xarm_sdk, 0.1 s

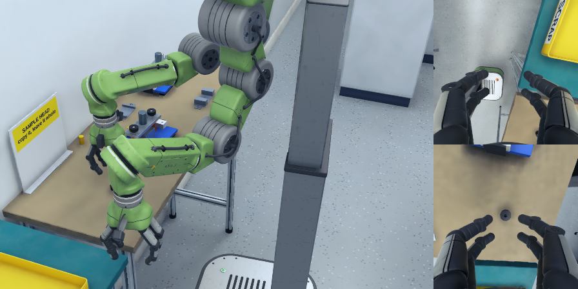R 402 207 961, -1 -2 -100, -100 0 1, 43, tips 19 -30 147, 18 29 147, -18 29 147, -18 -29 147. L 223 506 986, 0 0 -100, 100 6 0, 60, tips 18 38 147, 18 -38 147, -18 -38 147, -18 38 147. Base. Camera -123 1251 1836, 18 -80 -57, -97 -23 2
right.set_servo_cartesian([401.8, 207.4, 960.7, 179.4, -0.9, -90.0])
right.set_gripper_position(290)
right.move_thumb(18.7, -29.6, 147.1)
right.move_index(18.4, 29.4, 146.5)
right.move_middle(-18.4, 29.2, 146.8)
right.move_ring(-18.4, -29.3, 146.8)
left.set_servo_cartesian([223.5, 505.6, 985.6, -180.0, -0.1, 93.5])
left.set_gripper_position(405)
left.move_thumb(18.4, 38.1, 146.8)
left.move_index(18.4, -37.9, 146.9)
left.move_middle(-18.4, -37.9, 146.9)
left.move_ring(-18.4, 37.9, 146.8)
base.move(0.0, 0.0, 0.0)

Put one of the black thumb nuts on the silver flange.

right.set_servo_cartesian([400.3, 229.6, 937.7, 180.1, -0.1, -89.7])
right.set_gripper_position(291)
right.move_thumb(18.7, -29.8, 147.1)
right.move_index(18.4, 29.1, 146.6)
right.move_middle(-18.4, 29.4, 146.8)
right.move_ring(-18.4, -29.6, 146.8)
left.set_servo_cartesian([223.5, 505.4, 985.5, -180.0, 0.0, 93.5])
left.set_gripper_position(407)
left.move_index(18.4, -38.2, 146.9)
left.move_middle(-18.4, -38.2, 146.9)
left.move_ring(-18.4, 38.3, 146.9)
